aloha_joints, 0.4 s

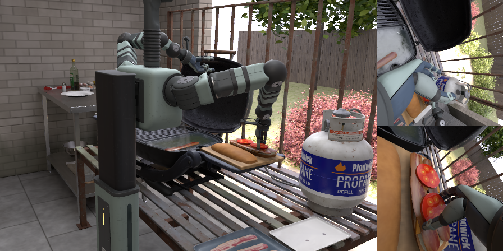R joints 113 40 43 105 21 5 -67, 533 -150 313, 0 1 -100, 78 62 1, 72, tips 12 -4 105, 18 80 106, 3 81 105, -10 76 102. L joints 148 55 75 139 60 12 113, 466 116 658, 68 -73 1, -48 -43 77, 39, tips 12 -4 104, 13 -74 105, 6 -37 62, -8 -34 55. Torso joints 780. Base. Camera -683 -1174 772, 60 76 -24, 79 -61 2
[2.585, 0.951, 1.311, 2.434, 1.055, 0.208, 1.977, 0.49, 0.012, -0.004, 0.104, 0.013, -0.074, 0.105, 0.006, -0.037, 0.062, -0.008, -0.034, 0.055, 1.976, 0.695, 0.751, 1.825, 0.362, 0.092, -1.162, 0.90, 0.012, -0.004, 0.105, 0.018, 0.080, 0.106, 0.003, 0.081, 0.105, -0.010, 0.076, 0.102, 0.780, 0.000, 0.000, 0.000]

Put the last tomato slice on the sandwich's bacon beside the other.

[2.585, 0.952, 1.311, 2.434, 1.055, 0.209, 1.977, 0.49, 0.012, -0.003, 0.105, 0.013, -0.075, 0.105, 0.006, -0.037, 0.062, -0.008, -0.034, 0.055, 1.976, 0.694, 0.751, 1.825, 0.361, 0.092, -1.163, 0.86, 0.011, -0.004, 0.105, 0.018, 0.079, 0.106, 0.003, 0.079, 0.105, -0.010, 0.076, 0.102, 0.780, 0.000, 0.000, 0.000]
